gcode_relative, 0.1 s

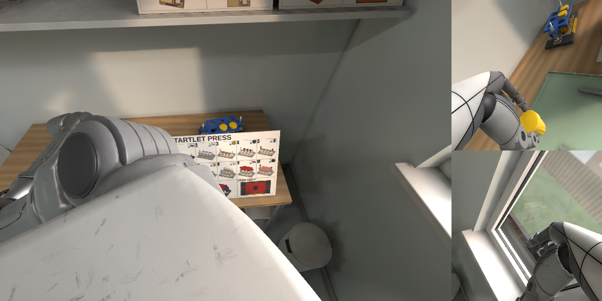R 544 -240 679, 0 0 -100, 100 0 0, 104, tips 9 -10 133, 25 112 135, 7 113 135, -11 113 131. L -25 751 139, -1 0 -100, -89 -45 1, 22, tips 14 -24 134, 17 -74 135, 7 -49 67, -12 -46 60. Base. Head 58 53. Camera 91 64 788, 32 51 -80, 84 -54 0

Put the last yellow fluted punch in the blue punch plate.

T2 G91 G1 X19.5 Y-4.2 Z2.1 A0.0 B0.0 C-4.2 S6.7
